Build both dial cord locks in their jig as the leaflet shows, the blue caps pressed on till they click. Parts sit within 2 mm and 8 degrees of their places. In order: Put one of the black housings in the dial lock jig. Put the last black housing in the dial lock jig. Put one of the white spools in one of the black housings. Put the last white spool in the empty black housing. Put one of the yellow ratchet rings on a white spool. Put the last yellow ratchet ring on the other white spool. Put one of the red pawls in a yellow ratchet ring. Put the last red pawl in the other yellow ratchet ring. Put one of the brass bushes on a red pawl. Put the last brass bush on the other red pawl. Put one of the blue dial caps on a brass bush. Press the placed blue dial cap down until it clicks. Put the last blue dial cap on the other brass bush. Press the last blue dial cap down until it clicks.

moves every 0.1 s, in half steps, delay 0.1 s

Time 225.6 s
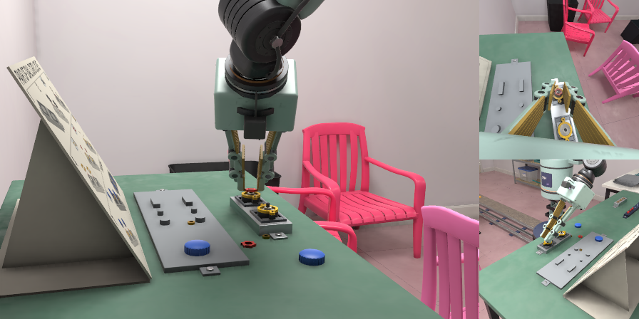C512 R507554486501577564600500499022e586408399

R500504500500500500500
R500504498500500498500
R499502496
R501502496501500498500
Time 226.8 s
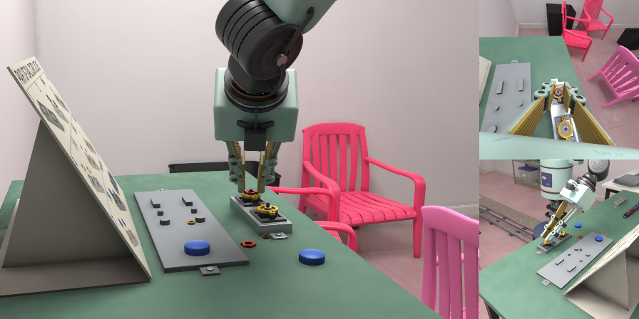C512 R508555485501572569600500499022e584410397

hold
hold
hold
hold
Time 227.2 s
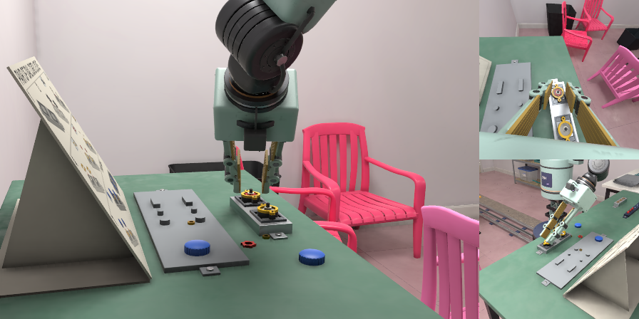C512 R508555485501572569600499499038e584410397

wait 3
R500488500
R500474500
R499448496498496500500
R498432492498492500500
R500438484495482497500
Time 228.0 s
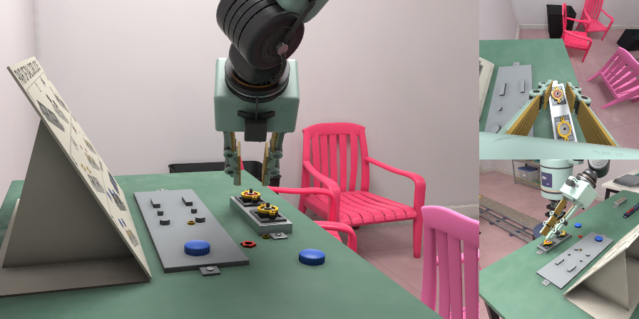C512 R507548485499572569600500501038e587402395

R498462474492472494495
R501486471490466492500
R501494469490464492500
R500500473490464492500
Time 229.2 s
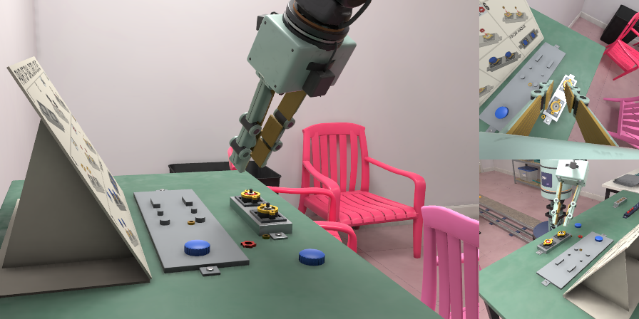C512 R507541470466583544573494568033e605380400

R501502479492462502500
R502502481493462504500
R503502479493462504500
R501502479495462503500
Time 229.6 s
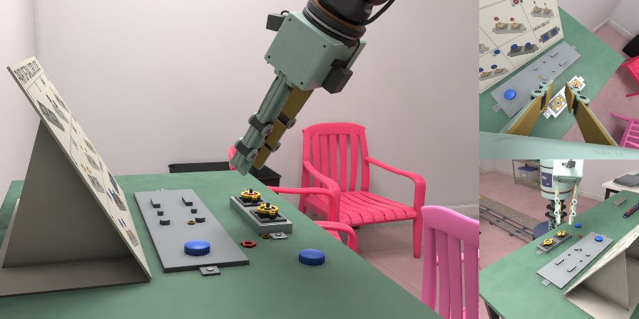C512 R507541465455584531552497585033e610377405

R501504479495464505500
R501502479496464507500
R503500479496462509500
R501502477496462509500
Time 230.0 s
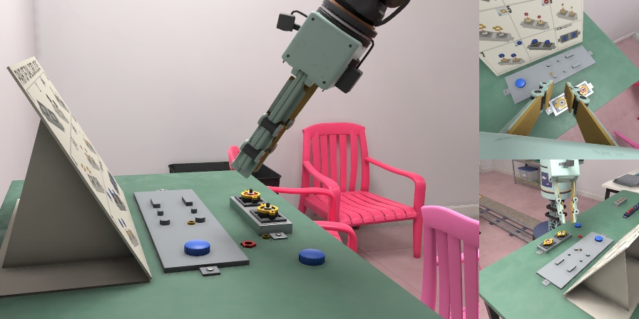C512 R507541461446583516528500596033e614377411

R499502480496462509500
R499502478496462511500
R501502479497464513500
R501500477497464513500
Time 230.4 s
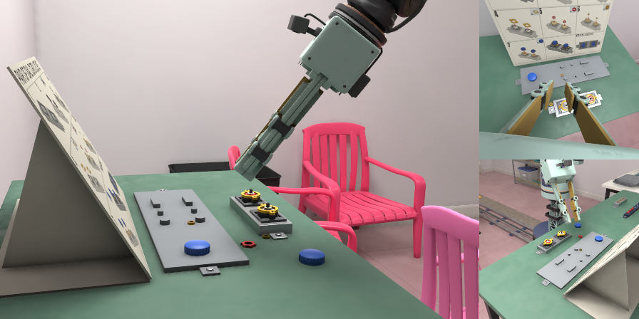C512 R507541456439579500501501600033e616379417

R501502477497464513500
R500500475497464515500
R498502474498464517500
R499506471496464517500
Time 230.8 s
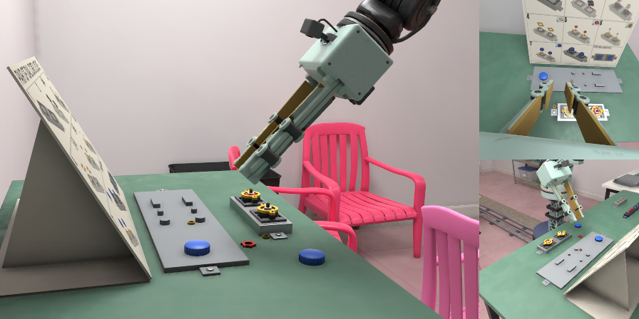C512 R507541450434573483476501597033e617383424

R499518469495466515500
R500550473495472512500
R498576482496480507500
R500580492495490505500
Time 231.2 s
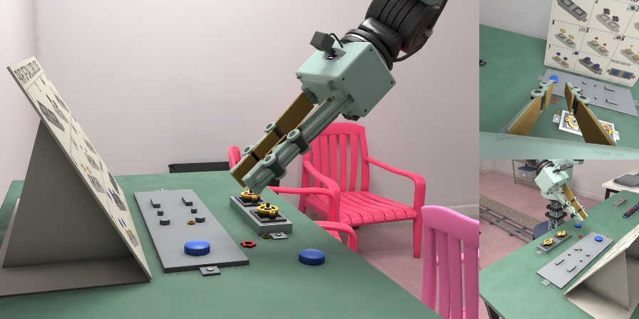C512 R507550444434567466454499589033e614394431

R499562496497496503500
R502536500
R500520500
R500508500
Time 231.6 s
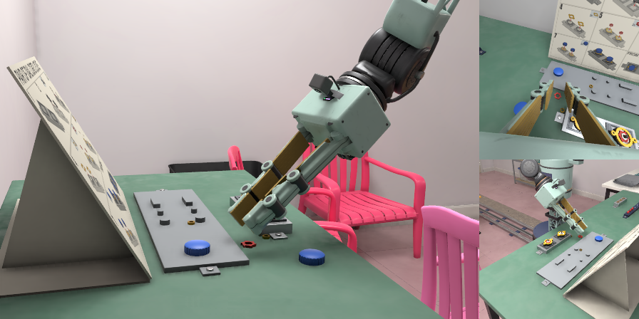C512 R507559444433565464452500588033e611403435

R500506500
hold
R500500500
hold
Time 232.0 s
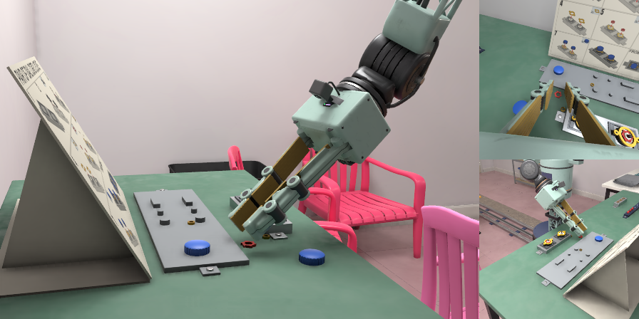C512 R507559444433565464453500588033e610403435

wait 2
R500502500500500500497
R500504502
R500506502
R500506502
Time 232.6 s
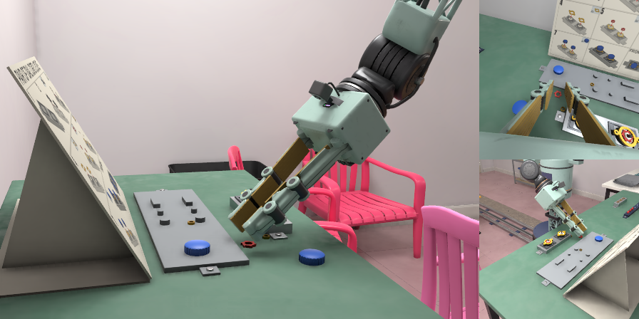C512 R507560444433565464453500588030e610404435

R500510500
R500516500
R500516500
R500512500
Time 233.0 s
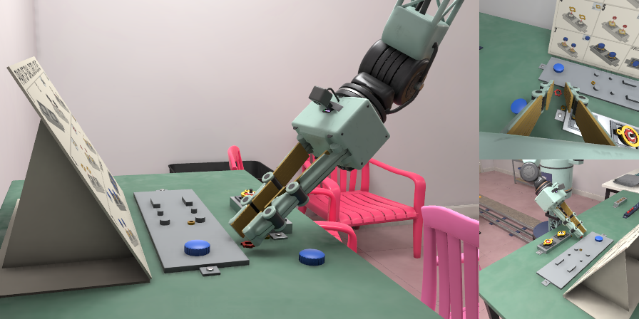C512 R507563444434565464453500588030e610406436

hold
hold
hold
R500500500500500500470
hold
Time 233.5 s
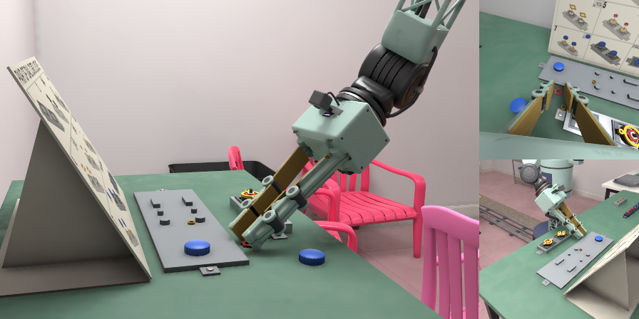C512 R507564444433565464453500588030e609406436

hold
hold
hold
hold
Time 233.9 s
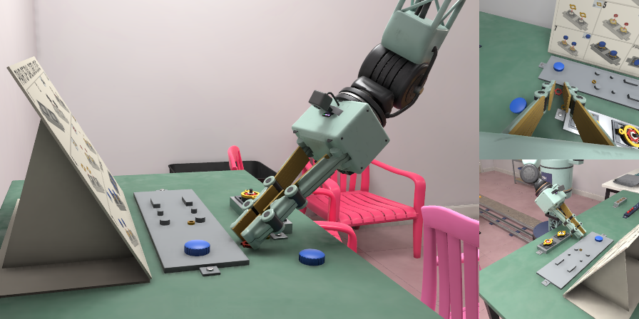C512 R507564444433565464453500588022e609406436

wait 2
R500490500
R500476500
R504452507
R507436519501498498500
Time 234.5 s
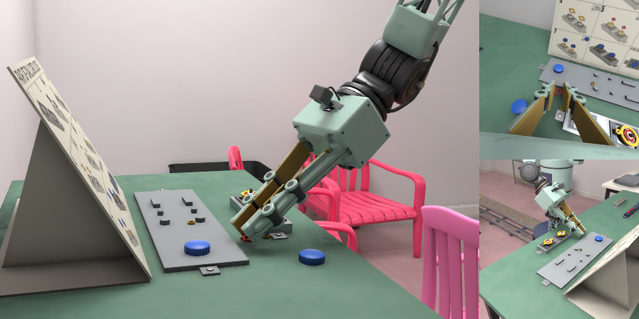C512 R507559445433565465453500588022e611403435

R516438541503498493500
R523456564504496491500
R528476582504496491500
R530494581504496493500
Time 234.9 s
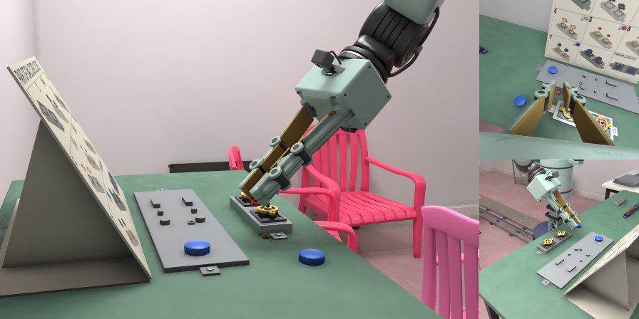C512 R512548457438570465451500587022e618396438

R520516557503500495500
R510530533
R503530512502502500500
R501516504
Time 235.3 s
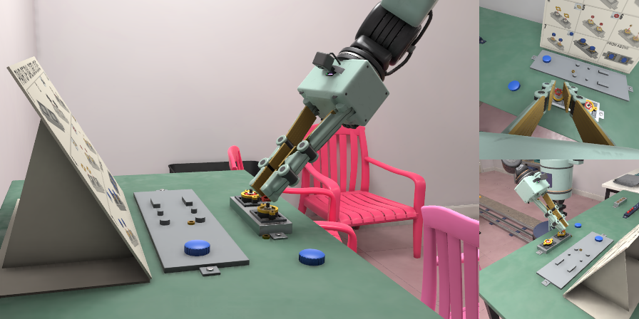C512 R514553465439571465450501587022e619401443

R500508500
hold
hold
R502500500
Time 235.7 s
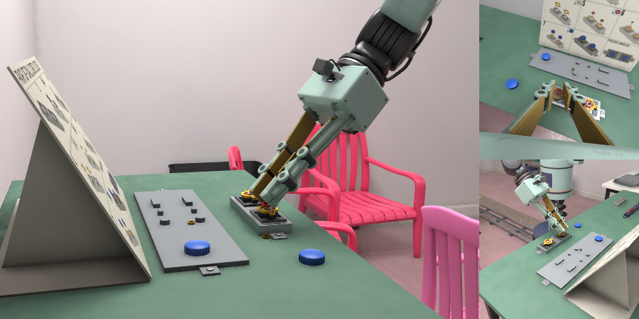C512 R515554465439572466451500587022e619401443

hold
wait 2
R500502500501500498500
R500504498503500497500
R500504498502500500500
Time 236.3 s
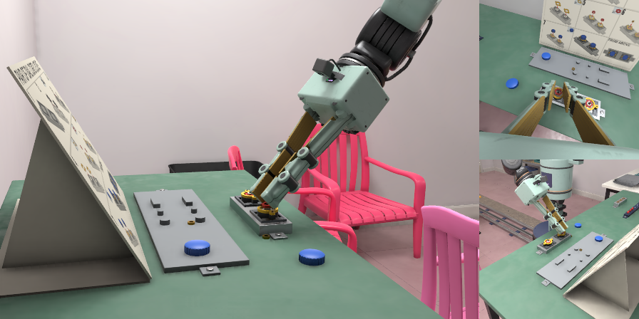C512 R515555465440573466451500587022e618401442

R502504501499500502500
R503502503498500500500
R505502503500500500500
R505502503497500507500
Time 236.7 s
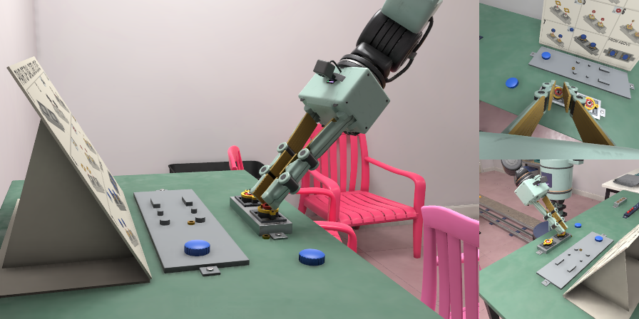C512 R515555465440572466451500587022e619401443

R505504503493500514500
R503502503491500514500
R500500500
R500498500499500502500
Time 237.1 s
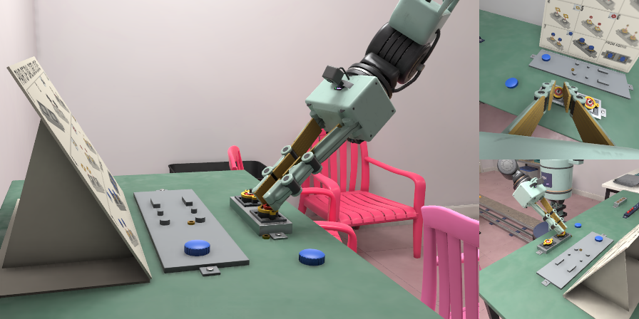C512 R516555466434566463451500587022e620405447

hold
R500500500
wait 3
R500500500500500502516
hold
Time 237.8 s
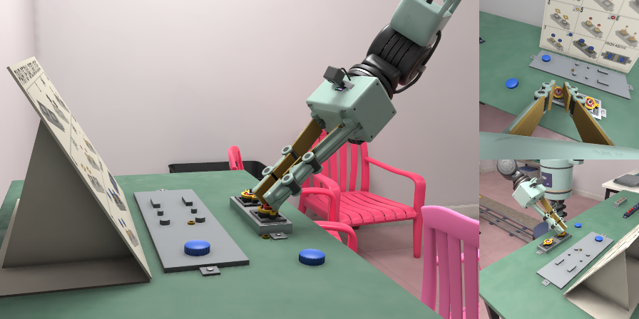C512 R516555466434565463451499587022e620405447

R500500500500500500500
hold
hold
hold
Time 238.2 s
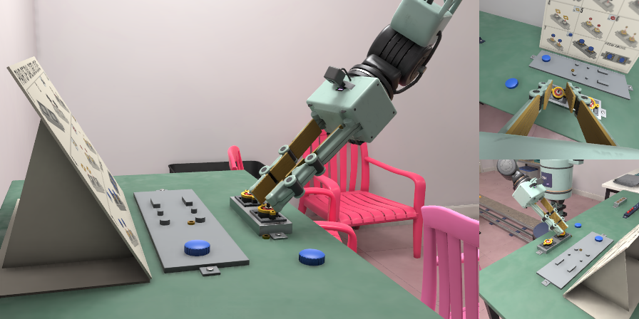C512 R516555466434565463451499587038e620405447

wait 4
R500490500
R500480500
R497470503
R489470505501502498540
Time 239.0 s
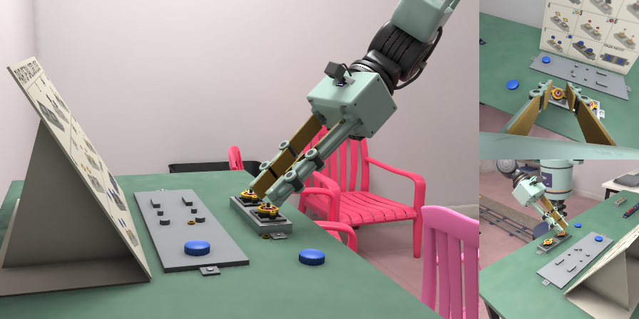C512 R516552466434565463451499587038e621402446

R481480508503502495540
R476490510505504495540
R473498515505504495540
R472498513505504495540
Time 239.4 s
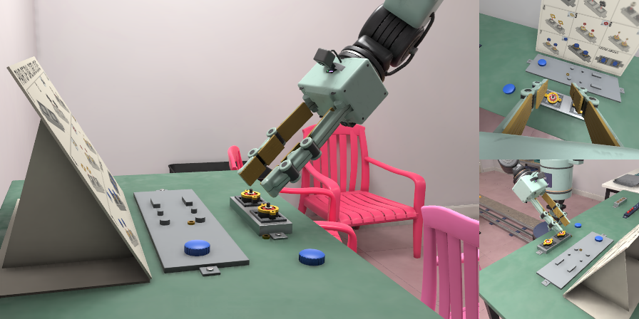C512 R511549468435568466453499588078e620400443

R471500515503506495540
R472502513505506495540
R474504512505506497540
R476508510505504497540
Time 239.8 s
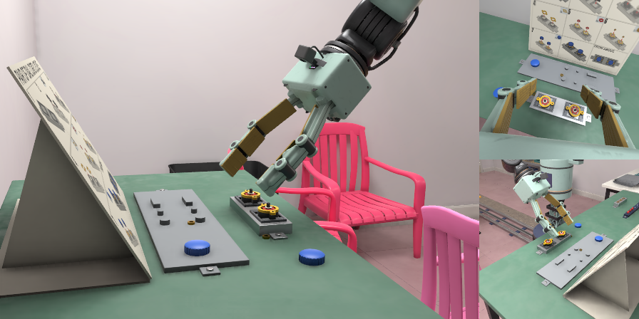C512 R505549471437572470455498589136e617402441

R482516510503504497540
R489522507502502500527
R497524503502502500500
R499526502
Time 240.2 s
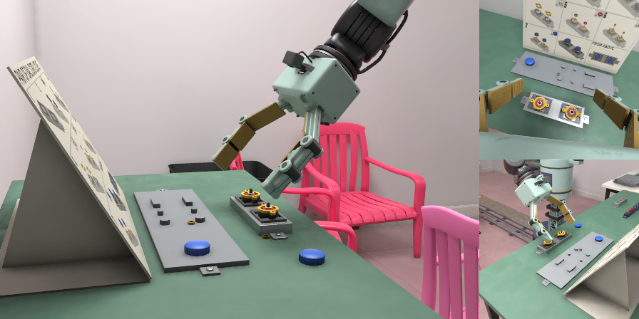C512 R502553472438573472457498590176e615405441

R500520500
R500514500
R500506500
R500504500
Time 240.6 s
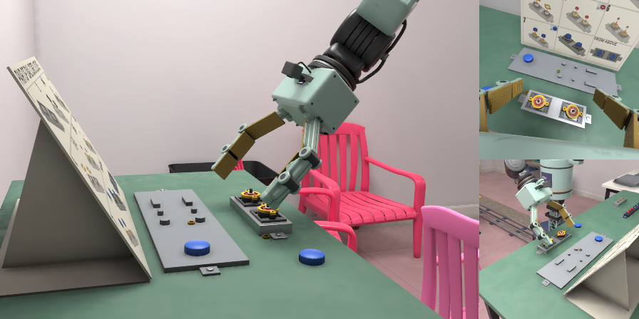C512 R502556472438573472457497590176e614407442

hold
hold
hold
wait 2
R500508500
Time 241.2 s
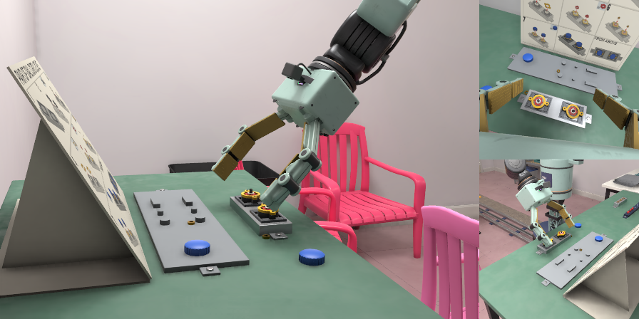C512 R502557472438573473457497590176e614407442

R500516500
R500526500
R500530500
R500530500
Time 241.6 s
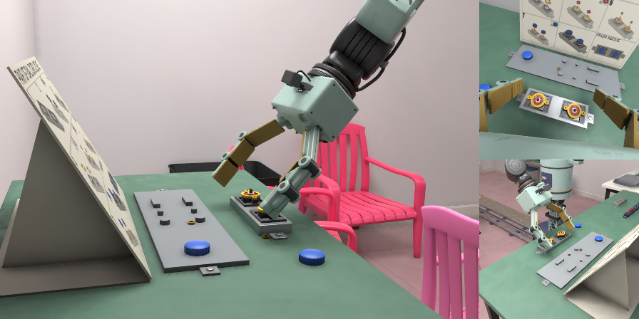C512 R502561472438573472457497590176e612411443

R500526500
R500518500
R500514500
R500510500
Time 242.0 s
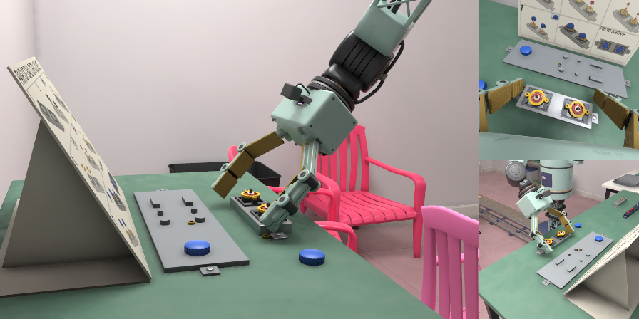C512 R502566472438573472457497590176e611414444

R500508500
hold
R498504499
R495502497
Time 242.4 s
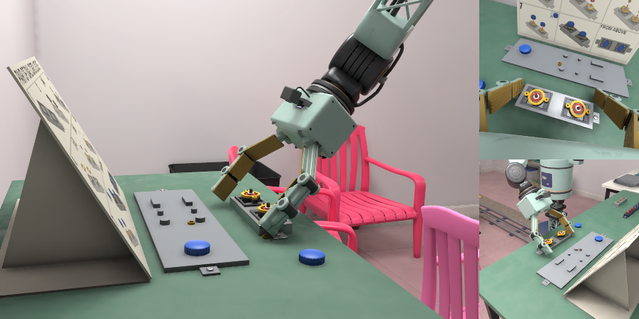C512 R502566472438573472457498590176e611415444

R493502496
R488502495
R484502493
R482502492
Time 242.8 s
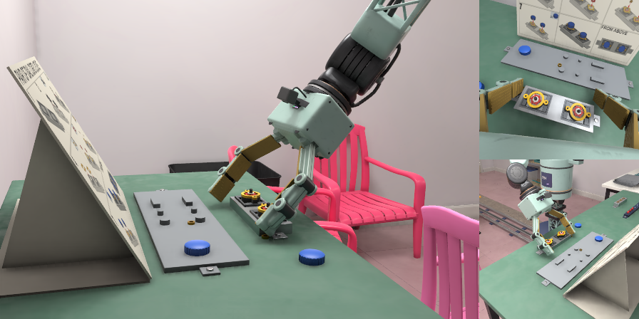C512 R500567471438573472457498590176e610415443

R482502492
R484502492
R484502492
R486500493
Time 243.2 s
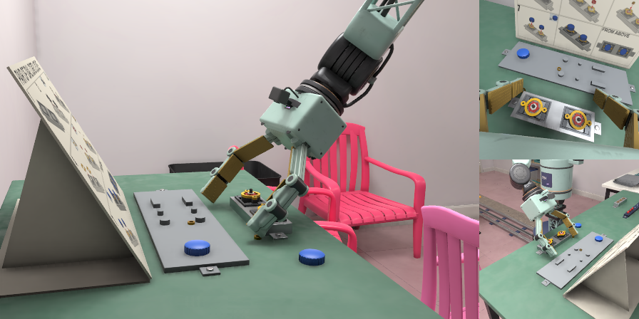C512 R497567469438574472457498590176e608416442

R489500496
hold
hold
hold
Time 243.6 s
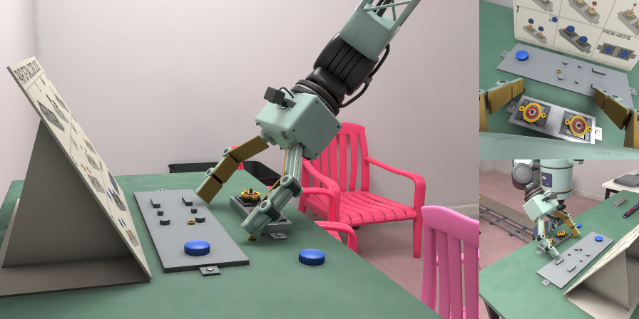C512 R495567469438574472457498590176e608417441

R500502500
hold
R500496500
R500486500
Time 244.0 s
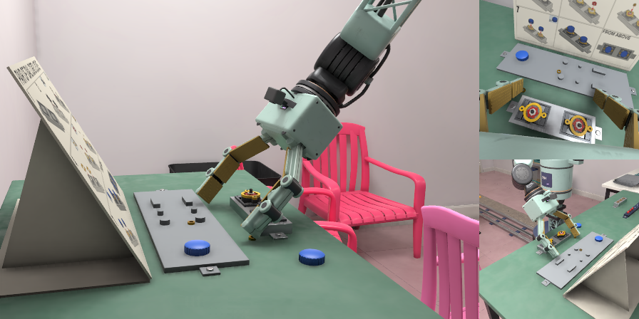C512 R495566469438573472457498590176e608416441

R500472500
R500458500
R503448493500498500460
R512440483498492500460
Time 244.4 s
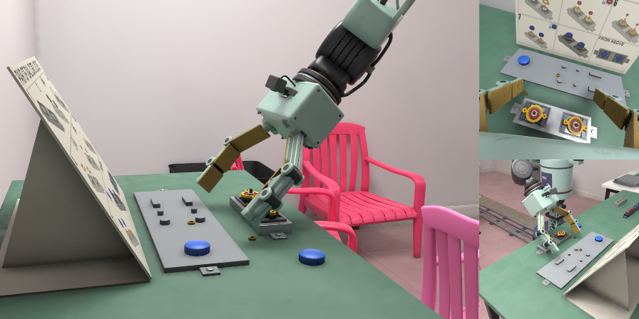C512 R496559468438573473457497590176e610410439

R526450463496486501460
R540472443494480501460
R545498430494476501460
R544514432494474501460
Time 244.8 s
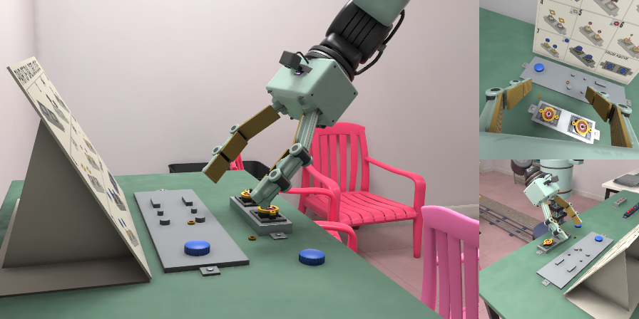C512 R504552456441572463445498583122e612403437

R535524449494478501460
R522534470496486499460
R509534488496494499460
R503522495498496499460
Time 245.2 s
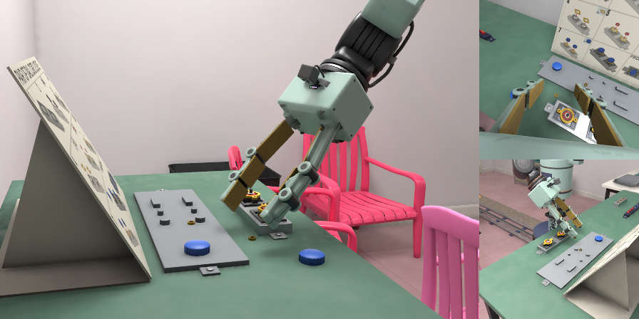C512 R508558451444571457439499579071e611406438

R502510500498498500460
R500506498500500500467
hold
R500500498500500500500
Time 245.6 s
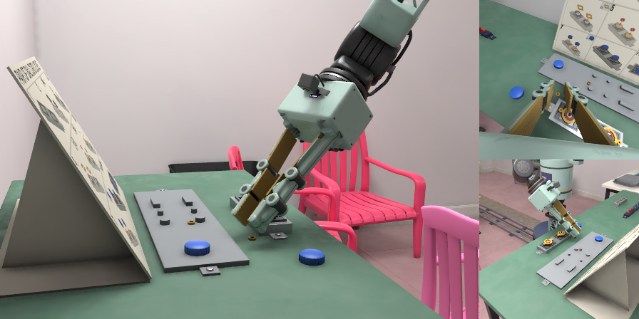C512 R508560450444571456438500579024e611408439

R500500502
hold
R500500500
hold
hold
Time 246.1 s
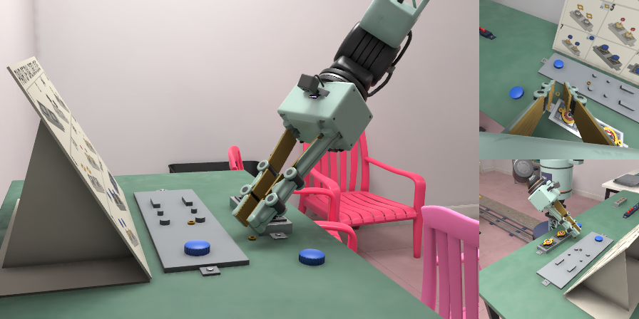C512 R508559450444570456438500579024e611408439

hold
R500502498500500500496
R500504498
R500506498
R500508500
R500512500
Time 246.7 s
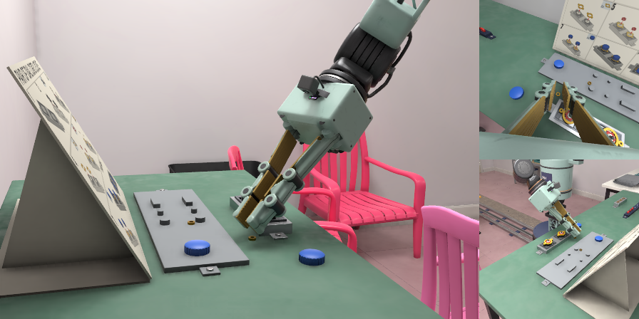C512 R508560450444570456438500579020e611408439

R500516500
R500516500
R500512500
hold
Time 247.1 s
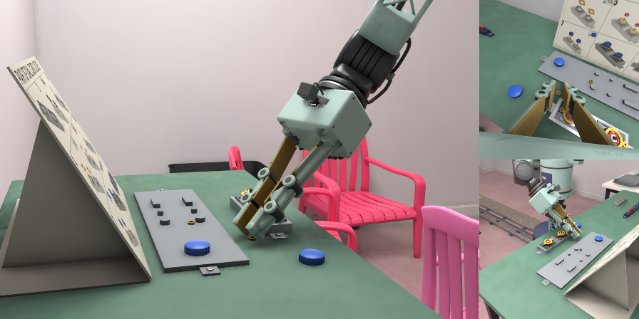C512 R508563450444570456438500578020e610411440

hold
R500502500500500500489
hold
hold
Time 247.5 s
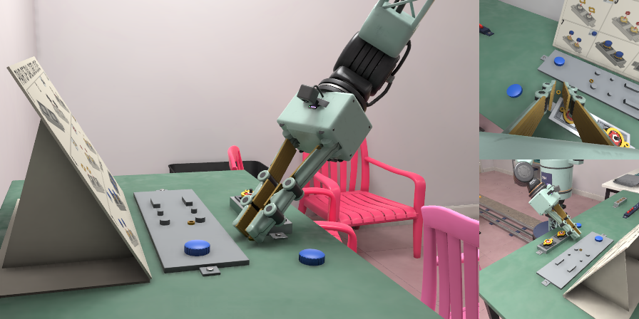C512 R508564450444570456438500578014e610411440

R500500500
hold
hold
R500500500500500500497
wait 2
R500490500
R500474500
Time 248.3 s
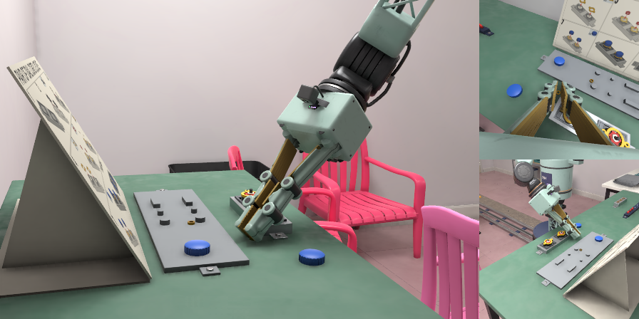C512 R508563450444570456438500578011e610410440

R501450506500504500500
R501434512500508500500
R500436527500516500500
R499454539500524498500
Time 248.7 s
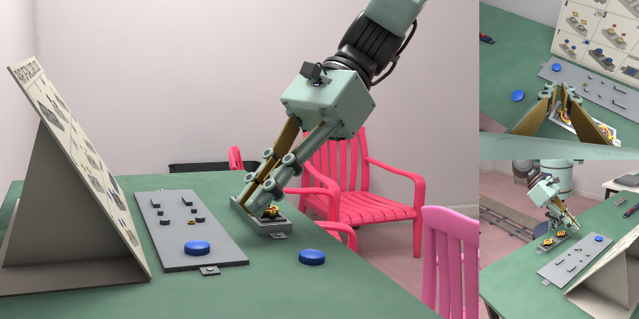C512 R508551453441570460443499582011e614401437

R499474549500532500500
R500486551500536500500
R499492556500538500500
R499494558502538500500
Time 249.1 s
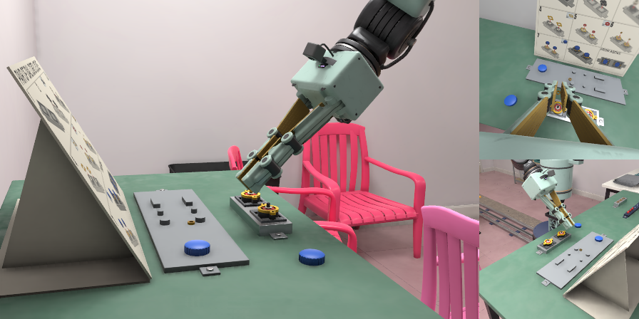C512 R508547464433570475465501594011e618395437

R501490557502538500500
R501490557502540500500
R501492557502540500500
R501494555502538500500
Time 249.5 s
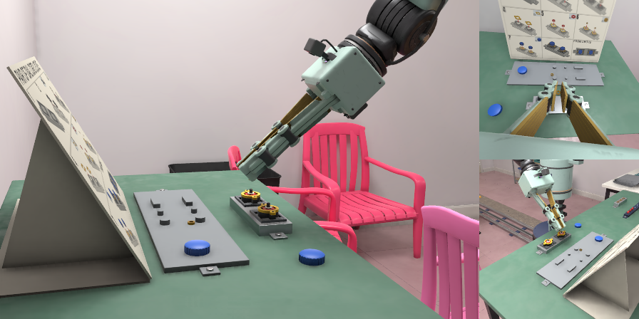C512 R508546476429570494492501600011e620391435

R500496553502536500500
R499506548502534500500
R500522533504524499500
R498536519504514499500
